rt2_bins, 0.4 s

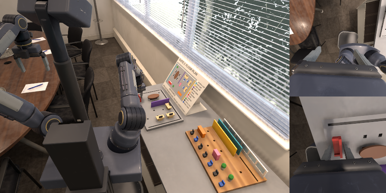R 583 -246 46, 0 0 -100, 24 -97 0, 38. L 278 271 513, 0 0 -100, 0 -100 0, 110. Base. Camera -568 -225 958, 79 -5 -62, -8 -100 -2

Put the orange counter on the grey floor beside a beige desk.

0 95 95 167 128 128 127 167 128 128 128 128 128 128 0 128 128 128
